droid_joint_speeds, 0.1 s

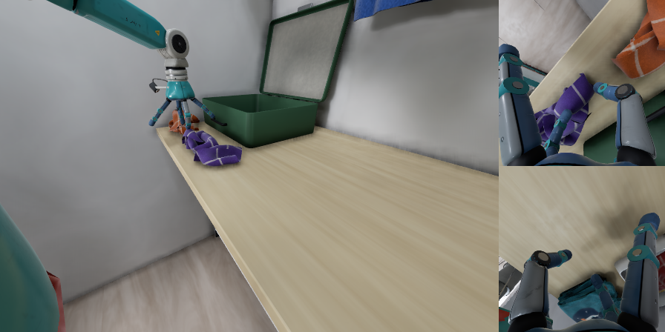R joints 108 56 -96 98 -69 77 -21, 473 -191 992, 0 0 -100, -17 -98 0, 44, tips 0 -29 123, 93 0 111, 0 29 123, -94 0 110. L joints 76 86 -94 72 -72 70 70, 459 594 873, 0 1 -100, 31 95 1, 50, tips 0 32 123, 96 0 108, 0 -32 123, -96 0 108. Torso joints 404. Base. Head 40 28. Camera 147 59 1024, 68 57 -47, 64 -77 0

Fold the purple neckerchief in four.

[0.00, -0.01, 0.00, 0.00, 0.00, 0.00, 0.00, 0.65, 0.000, 0.000, 0.000, 0.000, 0.000, 0.000, 0.000, 0.000, 0.000, 0.000, 0.000, 0.000, -0.02, -0.01, 0.00, -0.02, 0.03, 0.00, 0.03, 0.61, 0.000, 0.000, 0.000, 0.000, 0.000, 0.000, 0.000, 0.000, 0.000, 0.000, 0.000, 0.000, 0.000, 0.000, 0.000, 0.00, 0.00, 0.00]
